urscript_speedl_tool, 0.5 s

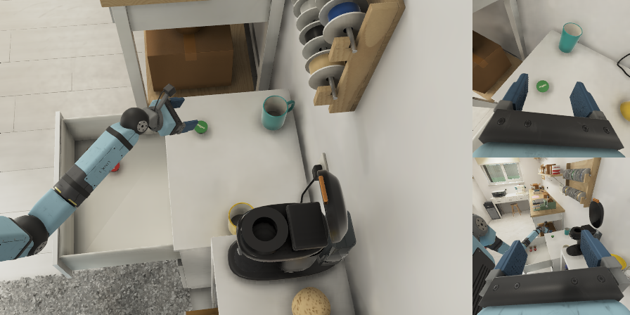R -121 796 -55, 10 7 99, 99 -12 -10, 94. L -93 1345 761, 74 50 44, 50 2 -87, 74. Camera 1515, 4 91 42, 100 -4 0

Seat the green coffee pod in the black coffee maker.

speedl(in_tool([0.000, 0.000, 0.000, 0.00, 0.00, 0.00]), a=5) # right
rq_move(0) # right
speedl(in_tool([-0.116, -0.017, 0.109, 0.11, -0.12, -0.11]), a=5) # left
rq_move(65) # left
